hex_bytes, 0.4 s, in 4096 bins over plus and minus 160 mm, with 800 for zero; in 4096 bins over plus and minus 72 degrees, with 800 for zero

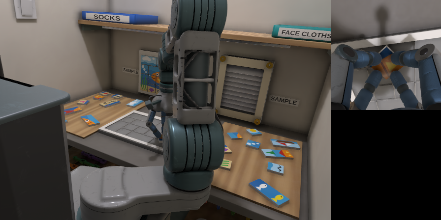R 25 395 760, 1 100 -1, -14 1 99, 28, tips 0 -23 155, 24 0 155, 0 24 155, -22 0 155. Base. Camera 455, 2 37 93, 100 -6 0

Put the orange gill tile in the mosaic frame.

B13C3F8458017FFAD6EB5800800800800800800800800800800800800800800800
